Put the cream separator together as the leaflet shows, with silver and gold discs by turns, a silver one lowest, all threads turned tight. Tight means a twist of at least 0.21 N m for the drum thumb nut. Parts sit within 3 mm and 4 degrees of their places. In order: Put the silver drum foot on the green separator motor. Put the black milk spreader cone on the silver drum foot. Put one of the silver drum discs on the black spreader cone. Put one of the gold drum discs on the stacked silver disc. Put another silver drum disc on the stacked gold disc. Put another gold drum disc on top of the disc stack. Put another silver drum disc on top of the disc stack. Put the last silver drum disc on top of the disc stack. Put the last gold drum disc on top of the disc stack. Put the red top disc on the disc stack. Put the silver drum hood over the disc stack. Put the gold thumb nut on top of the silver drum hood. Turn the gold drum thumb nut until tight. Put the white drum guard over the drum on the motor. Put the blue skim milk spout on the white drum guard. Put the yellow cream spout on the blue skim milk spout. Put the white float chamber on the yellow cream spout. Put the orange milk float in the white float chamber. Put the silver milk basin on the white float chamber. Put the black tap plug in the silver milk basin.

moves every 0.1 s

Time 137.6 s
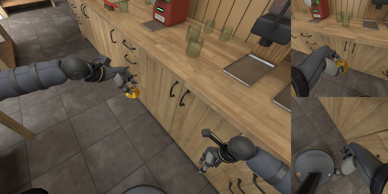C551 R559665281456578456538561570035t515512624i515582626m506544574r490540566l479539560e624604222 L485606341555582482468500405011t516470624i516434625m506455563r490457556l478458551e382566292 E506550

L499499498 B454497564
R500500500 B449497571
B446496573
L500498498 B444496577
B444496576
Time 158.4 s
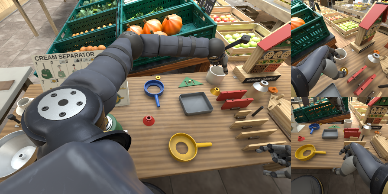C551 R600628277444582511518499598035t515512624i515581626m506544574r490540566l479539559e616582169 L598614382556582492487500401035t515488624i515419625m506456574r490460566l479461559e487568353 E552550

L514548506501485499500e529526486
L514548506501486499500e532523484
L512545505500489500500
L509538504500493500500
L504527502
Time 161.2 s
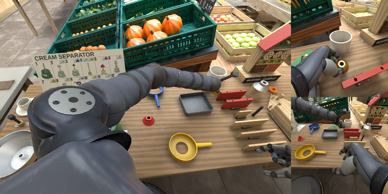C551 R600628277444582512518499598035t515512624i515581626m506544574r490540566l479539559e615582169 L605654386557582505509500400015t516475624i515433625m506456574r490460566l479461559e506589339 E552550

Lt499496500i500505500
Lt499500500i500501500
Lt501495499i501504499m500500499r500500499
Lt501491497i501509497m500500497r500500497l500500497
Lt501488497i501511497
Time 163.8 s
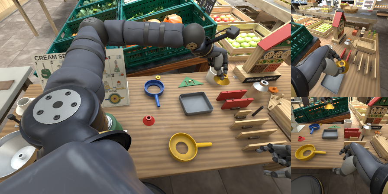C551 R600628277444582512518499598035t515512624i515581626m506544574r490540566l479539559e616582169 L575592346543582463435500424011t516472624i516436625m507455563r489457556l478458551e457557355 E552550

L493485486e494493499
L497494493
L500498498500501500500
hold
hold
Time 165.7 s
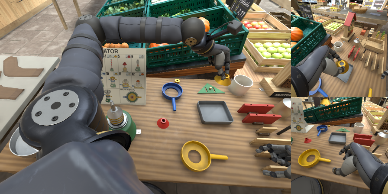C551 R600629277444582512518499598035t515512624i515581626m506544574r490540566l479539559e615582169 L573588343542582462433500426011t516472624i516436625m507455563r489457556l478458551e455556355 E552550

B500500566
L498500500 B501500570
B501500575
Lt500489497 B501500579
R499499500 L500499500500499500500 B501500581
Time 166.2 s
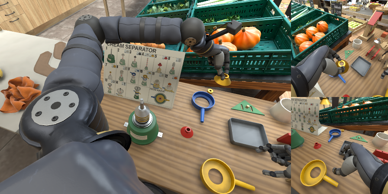C551 R600629278444582511518499598035t515512624i515581626m506544574r490540566l479539559e615582169 L572589343542582462433500426011t516472624i516436625m507455563r489457556l478458551e455556355 E552550

L499499500 B501500582
B501500584
B501500584
B501500582
B501500580
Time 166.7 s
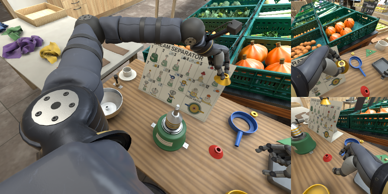C551 R599628277444582511518499598035t515512624i515581626m506544574r490540566l479539559e615582169 L572588343542582462433500425011t516472624i516436625m507455563r489457556l478458551e455556355 E552550

B501499577
B501499574
B501499569
B501499564
B501499558
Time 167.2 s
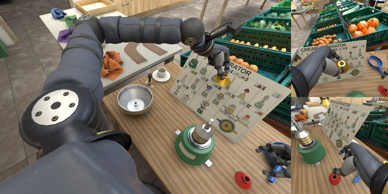C551 R600628277444582511518499598035t515512624i515581626m506544574r490540566l479539559e616582169 L572588343542582462433500425011t516472624i516436625m507455563r489457556l478458551e455556355 E552550

L501500499 B501499552
R501500499 B501499545
B501499538
B500499530
R500500499 L501500499 B500499521
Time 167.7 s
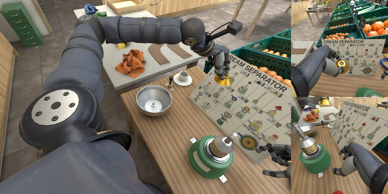C551 R600628277444582511518499598035t515512624i515581626m506544574r490540566l479539559e615582169 L573589343542582462433500425011t516472624i516436625m507455563r489457556l478458551e456556355 E552550

B501499512
R501500498 L501499498500501500500
L502500499
hold
hold
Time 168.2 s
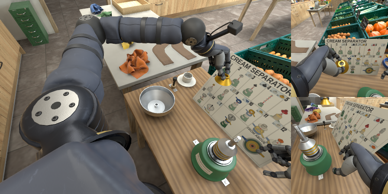C551 R600628277444582512518499598035t515512624i515581626m506544574r490540566l479539559e615582169 L573589342542582462433500426011t516472624i516436625m507455563r489457556l478458551e456556355 E552550

B500500500
E491500
E466500
E432500
E400500
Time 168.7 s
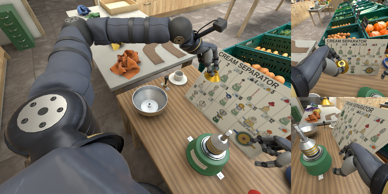C551 R593628288443582505507499600035t515512624i515581626m506544574r490540566l479539559e621582183 L559589350546582467442500419011t516472624i516436625m507455563r489457556l478458551e441556349 E545550

E381500
E380500
E396500
E428500
hold
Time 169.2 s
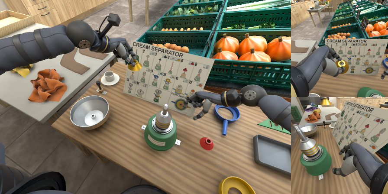C551 R544628329449582473451499587035t515512624i515581626m506544574r490540566l479539559e625582256 L482589363557582497495500400011t516472624i516436625m507455563r489457556l478458551e384556297 E512550

hold
hold
hold
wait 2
R501500499 L501500499
R505502496 L504499495500502500500
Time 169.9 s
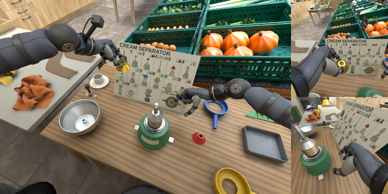C551 R539628332451582470446499584035t515512624i515581626m506544574r490540566l479539559e624582263 L474589361557582501501500400011t516472624i516436625m507455563r489457556l478458551e380556291 E509550

R512504492500498500500 L509499489500504500500
R523508485500495500500 L517498478500507500500
R533511478500493500500 L524497468500511500500
R539512471499492500500 L530496462500515500500
R539513467499491499500 L532496460500517499500
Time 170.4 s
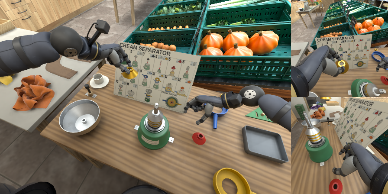C551 R552633322454582465439499579035t515512624i515581626m506544574r490540566l479539559e629582252 L484587348556582491484500401011t516472624i516436625m507455563r489457556l478458551e381556292 E509550

R533516470500492499500 L532496459500518499500
R524519476500494500500 L532496459500519500500e510496511
R512519487 L533497459500519500500e513494514
R504515496499499500500e499502500 L533500460499518500500
R501508500 L528505465499514499500
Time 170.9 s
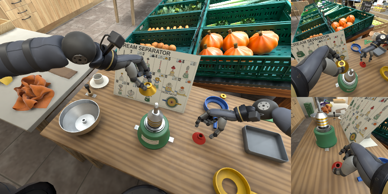C551 R563642312458582461432500574035t515512624i515581626m506544574r490540566l479539559e631582244 L502586325550582473452500412011t516472624i516436625m507455563r489457556l478458551e387554299 E509550

L521509473500510499500
L512509484500506500500
R499500500 L504507494500503500500
L500505499
hold
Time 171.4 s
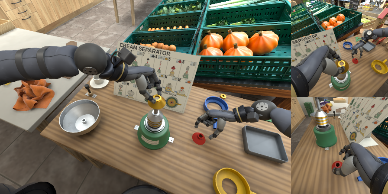C551 R563643312458582461432500574035t515512624i515581626m506544574r490540566l479539559e631582245 L508590317547582468443500418011t516472624i516436625m507455563r489457556l478458551e391556302 E509550

hold
Lt502489497
Rt500504500i500496500
R500504500t500505500i500495500 L500503501500500499500
R500510500i500495500 L500507502
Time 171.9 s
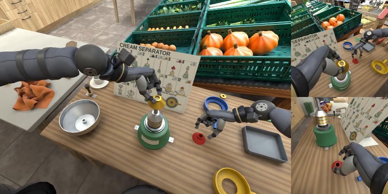C551 R563644312458582461432500574030t515516624i515577626m506544574r490540566l479539559e631582245 L508591317548581468443501418011t517472624i516436625m507455563r489457556l478458551e390557302 E509550

R500519500t500504500i500494500 L500514501
R500524499t500504500i500494500 L500521500
R500521499t500504500i500494500 L500527500
R499513500t500504500i500494500 L500529500
R500506500t500504500i500494500 L500528500
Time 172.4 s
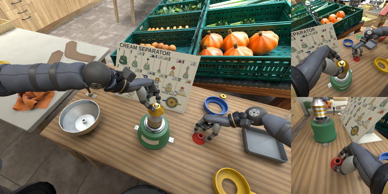C551 R563653312458582461432500574020t515521625i515569626m506544574r490540566l479539559e629587246 L508604318548581467443501418011t517472624i516436625m507455563r489457556l478458551e390563301 E509550

R500502500t500505500i500494500 L500524500
Rt500505500i500494500 L500517499
Rt499505500i500494500 L500510499
Rt500501499i500497499 L500504500
Rt500505499i501494498r500500499 L500501500
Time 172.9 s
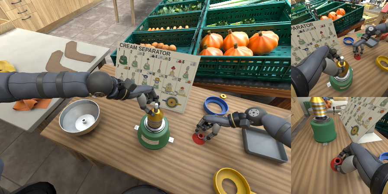C551 R563654312458582461432500574014t515524625i515563626m506544574r490540566l479539559e629587246 L508610318548581468443501418011t517472624i516436625m507455563r489457556l478458551e391568301 E509550

Rt501510498i502490497m500500497r500500497l500500498
Rt501513497i502489496
Rm500500497r500500497l501500497 Lt499489497
Rt501513497i501488497m500500497r500500497
Rm500500497r500500497l501500498
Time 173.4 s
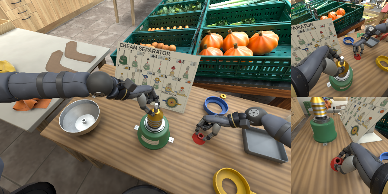C551 R563654312458582461432500574012t515526624i516562626m506544569r490540562l479540556e629587246 L508610318548581468443501418011t515472624i516436625m507455563r489457556l478458551e391568301 E509550

Rm500500497r500500497l500500498
hold
Ri502488496m500500497r500500497l500500498
R500499500t501515496i502486495m500500497l500501498 Lt501492498i501508498
R500494500t502521494i504480492m500500497r500501498 Lt500497499i500503499
R500487500t502523493i504479492m500501498l500501499 L499498501t500501500i500499500
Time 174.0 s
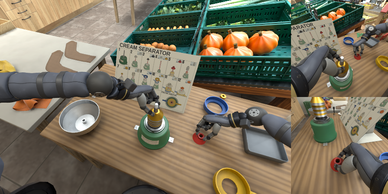C551 R563653312458582461432500574012t515526624i516561625m507544565r490540558l479540553e629587246 L508610318548581468443501418012t515472624i515436625m507455563r489457556l478458551e391568301 E509550

R498475500m500501498l500501499 L497494502t500502500i500498500
R496464501t502523493r499501499l500501499 L493490504t500503500i500497500
R492455502e507481500 L484484509t500504500i500496500
R488451502e506480503 L473480513t500509500i500489500m500501505r500502504l501502503
R482451503i502479492r500501499 L463482516m500501506r500501503l500501503
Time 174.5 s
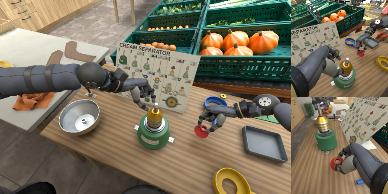C551 R560633312458582461432500574012t515526624i517561626m507545563r490541557l478542551e632578245 L501604321548582468443501418021t515478624i515429625m507456564r490457557l478458551e385563297 E509550

R477453504 L457488517m500500506r500502507l501502505e473487471
R473456505 L455495516m499500506r500501504l500501503
R470458506 L454500516m499500505r500500504
R467460506 L453503516r500500502l500500502
R464462505 L452505517m500500502r500500502
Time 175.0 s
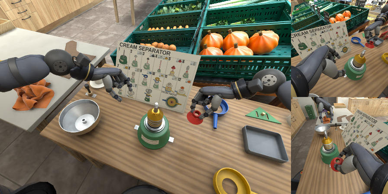C551 R545609315458582461432500574012t515526624i516561626m507545563r490542556l478542551e631574254 L477601330548581468444501417029t515483624i515423625m506456573r490459563l478460556e373559281 E509550

R462464505e489490528 L451506517r500500502
R461466505e486487531 L450507517r500500502l501500502
R461467504 L450508517
R460468503 L451508518r500501501
R458471502 L451507518
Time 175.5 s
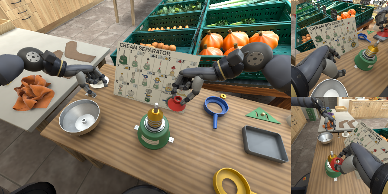C551 R524591317458582461432500573012t515526624i516561626m507545563r490542556l478542551e623568270 L450605339549581468444501417029t515484624i515423625m506456574r490459566l479460559e368560270 E509550

R458477501 L452507518
R468491501 L455506517500500500500
R479504500 L461506515
R491511499 L473503511
R498511499 L485502506
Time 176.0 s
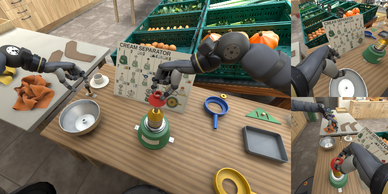C551 R509588317458582461432500573012t515526624i516561626m507545563r490542556l478542551e615567280 L428608348549581467443501418029t515484624i515423625m506456574r490460566l479460559e368561269 E509550

R501507500 L493501502
hold
hold
hold
Lt500501500i500498500m500500501
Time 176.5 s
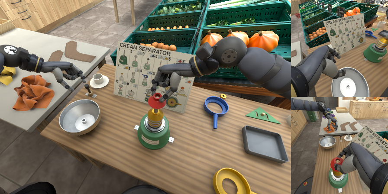C551 R509589318458582461432500574012t515526624i516561626m507545563r490542556l478542551e615568280 L426608348549581467443501418029t515484624i515423625m506456574r490460566l479460559e368561269 E509550

Lt500507501i501491501m500499511
Lt500517501i504481501m499491532
Lt500524499i506480500m499463546
Lt500521498i506482498m501441537
Li505490498m501455517
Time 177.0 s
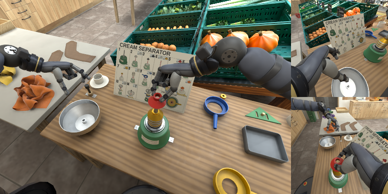C551 R509589318458582461432500574012t515526624i516561626m507545563r490542556l478542551e615568280 L426608348548581468443501418091t515510624i522397625m506411626r490460566l479460559e368561269 E509550

Lm501473502
Lm500489499
hold
hold
hold
R500503500
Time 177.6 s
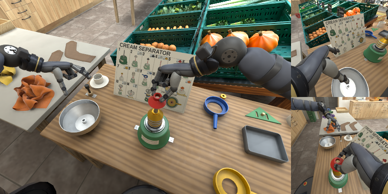C551 R509589318458582461432500574012t515526624i516561626m507545563r490542556l478542551e615568280 L426608348548581468443501418096t515512623i524395624m506394625r490460566l479460559e368561269 E509550

R500507500
R500513500e500503499
R500519500e502505497
R500525500
R500528499
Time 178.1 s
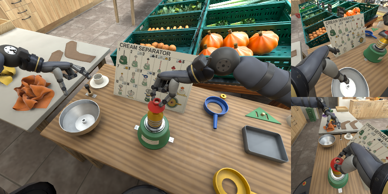C551 R509598318458582461432500573012t515526624i516561626m507545563r490542556l478542551e615571279 L426608348548581468443501418096t515512623i524395624m506394625r490460566l479460559e368561269 E509550

R500527500
R500522500
R500515500
R500509499
R500505499
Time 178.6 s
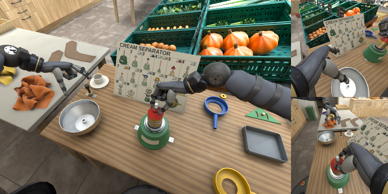C551 R509608318458582461432500574012t515526624i516561626m507545563r490542556l478542551e615576277 L426608348548581468443501418096t515512623i524395624m506394625r490460566l479460559e368561269 E509550

hold
hold
R500499501t502517495i502484494r500501500 Lt500492501i500504501m500505500
R501498501t501506499i501494499 Lt500491501i500505501
R503494503t500499500i500501500r500499500 Li500506500m500506500
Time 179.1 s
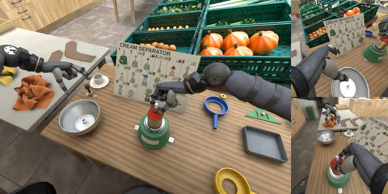C551 R509608318458582461432500573013t516525624i515562626m507545563r490543556l478542551e615576277 L426608348548581467443501418090t515504624i524399626m506398625r490460566l479460559e368561269 E509550

R507490504t499498500i500502500r500499500 Li500505500m500506500
R519487506t499497500i500503500 Lt500497500i500501500m500502500
R531488505t500496500i500504500 Lt500500501i500501500m500503500
R542497498t500489500i500513500m500499505r500500503l500499501 Lt500501500i500501500
R549508491t500493500m500499506r500499504l501498505e526499464 Lt500501500
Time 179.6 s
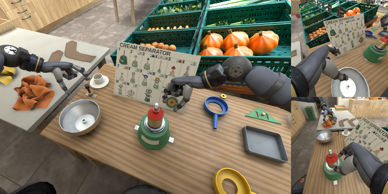C551 R524604319458582461432500574026t516517625i515572626m507544565r490541558l478541552e621574271 L426608348549581467443501418084t515503625i524403625m506403625r490460566l479460559e368561269 E509550

R548514484t499496500m500500506r500499507l500499504e525498461
R541515482m500500506l500499503
R528512485t500501500m500500505r500500504l500500502
R516508491t500501500
R507505496m500500502r500500502l500500502
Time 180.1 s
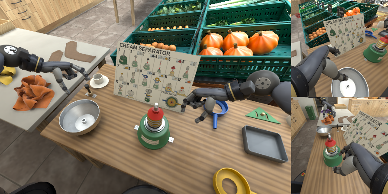C551 R541610312458582461432500574029t515516624i515577626m507544573r490541565l478540557e630574254 L426608348549581468443501418084t515503624i524403625m506404625r490460566l479460559e368561269 E509550

hold
Rl500500502
hold
Ri500501500l501500501
Rt500497500i500505500m499500504
Rt500488501i503514501m498505523
Rt500479500i505522500m498528544
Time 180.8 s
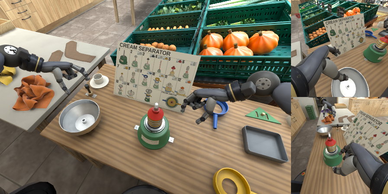C551 R541611312458582461432500574036t515512625i516583626m505544582r490540566l479540559e631574254 L426608348548581468443501418084t515503624i524403625m506404625r490460566l479460559e368561269 E509550

Rt500476498i507521498m501554543
Rt500483498i503512498m504551526l500499500
Ri503506498m500536506
Rm500516500
hold
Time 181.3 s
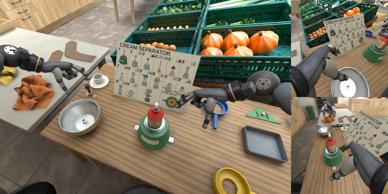C551 R541610312458582461432500574096t515488623i523603625m507604625r490540566l479539559e631574254 L426608348548581468443501418084t515503624i524403625m506404625r490460566l479460559e368561269 E509550

hold
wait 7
R503499499t500513502i500495500m500492500
R508498498501501500500t500517502i500491500m500488500
R523498497501504499500t500514501m500488500
R538499495502507498500t500510499i501497498m500488500
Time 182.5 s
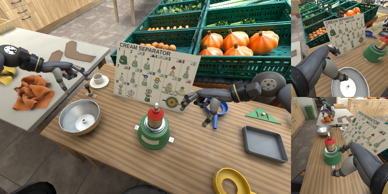C551 R545610311457582463434500575075t515503625i523592627m506595625r490540566l479539559e633572249 L426608348549581467443501418084t515503624i524403625m506404625r490460566l479460559e368561269 E509550

R549500493502510497500t500502499i501494499m500489500
R553500492502512496500t500504500i500497500m500495500
R554500492503513496500i500496500m500496500
R554500492503513496500t500501500i500501500m500499500
R554501491502513495500t500506500i500498500m500497500r500500499
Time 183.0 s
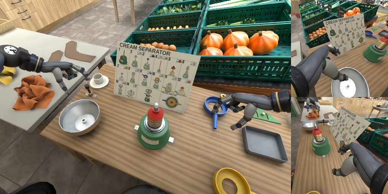C551 R573610308456587477452499588062t515509625i524588626m506585625r490540566l479539559e638563226 L426608348549581467443501418084t515503624i524403625m506404625r490460566l479460559e368561269 E509550

R554501491502514495500t500501500i500498500m500499500r500499500
R554501491502515495500t500505500m500497500r499500500
R554501492501515494500t500498500i500498500m500501500r500500501
R554501492501515494500m500501500
R553502491501516494500e495487474
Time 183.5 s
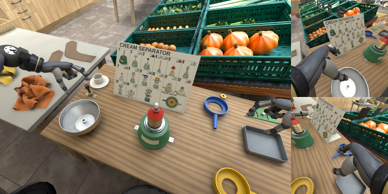C551 R603611304461591491478500598058t515511625i524585626m506584625r490540566l479539559e637552208 L426608348549581468443501418084t515503624i524403625m506404625r490460566l479460559e368561269 E509550

R553502491501516494500
R553501491501516494500
R553502490500516494500
R553501491499517494500
R553501491499517493500
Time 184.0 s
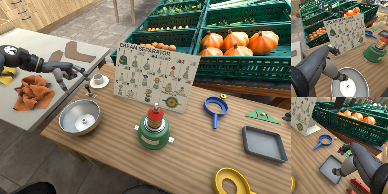C551 R632612300470595503509500600059t515510625i524585626m506584625r490540566l479539559e634547198 L426609348549581468443501418084t515503624i524403625m506404625r490460566l479460559e368561269 E509550

R553501490499516493500
R552502489499516494500
R552502489498516494500
R553502489498516494500
R553502489498516494500
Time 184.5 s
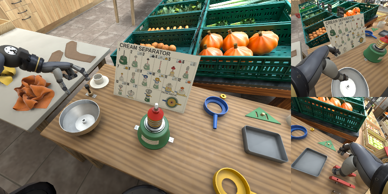C551 R661613294482598507538500592059t515510625i524585626m506584625r490540566l479539559e633544197 L426608348548581468443501418084t515503624i524403625m506404625r490460566l479460559e368561269 E509550

R552502489497515494500
R552502488497515495500
R552502487497515495500
R552503486497514495500
R551503486497513495500
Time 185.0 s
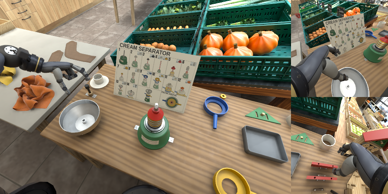C551 R690614287493600506562500578059t515510625i524585626m506584625r490540566l479539559e635547202 L426608348548581468443501418084t515503624i524403625m506404625r490460566l479460559e368561269 E509550

R552504486497513496500
R551506485496513496500
R549508485496511497500
R540510487497508497500
R529512491499506498500
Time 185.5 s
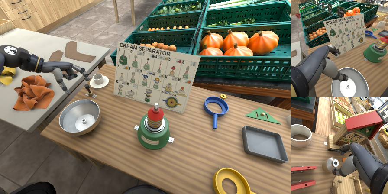C551 R716618280499600501577500564059t515510625i524585626m506584625r490540566l479539559e638556213 L426608348548581468443501418084t515503624i524403625m506404625r490460566l479460559e368561269 E509550

R515512495
R504510498
R500506499499500499500
hold
hold
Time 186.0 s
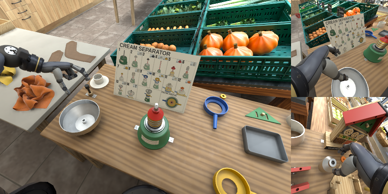C551 R720622278500600500579500562059t515510625i524585626m506584625r490540566l479539559e638559217 L426608348548581468443501418084t515503624i524403625m506404625r490460566l479460559e368561269 E509550

hold
R500504501t500504500i500497500m500496500
R500510501t500505500i500496500m500495500
R500519501i500496500m500495500
R500524500t500504500i500495500m500495500
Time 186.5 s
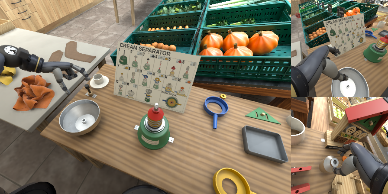C551 R720628279500600500579500562050t515514625i524581626m506579625r490540566l479539559e638560218 L426609348548581468443501418084t515503624i524403625m506404625r490460566l479460559e368561269 E509550

R500522500t500504500i500495500m500495500
R500514500501500500500t500504500i500495500m500495500
R499507500t500504500i500494500m500495500
Rt500504500i500494500m500495500
Rt500504500i500494500m500495500
